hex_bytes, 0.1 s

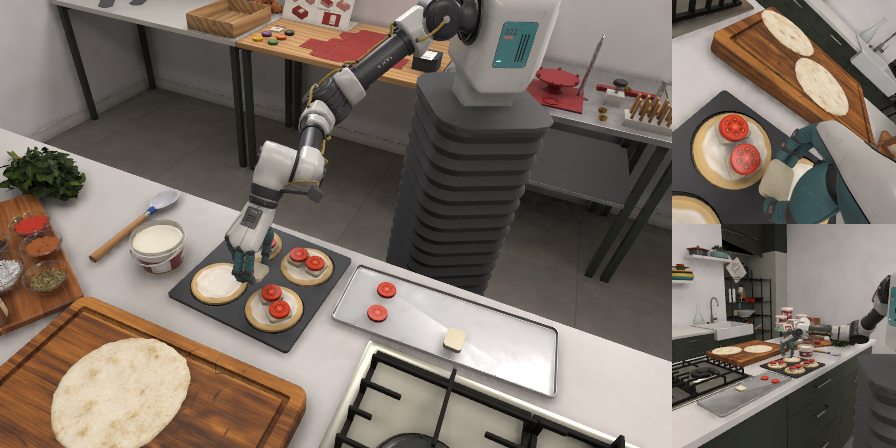R -120 693 673, 1 100 0, -45 0 -90, 42, tips 15 18 124, 24 76 125, 7 75 125, -10 41 61, -22 40 55. Base. Camera 758, 4 64 77, 100 -6 0

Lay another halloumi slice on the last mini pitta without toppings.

6EB85280980180B844B79800800800800800800800800800800800800800800800800800800
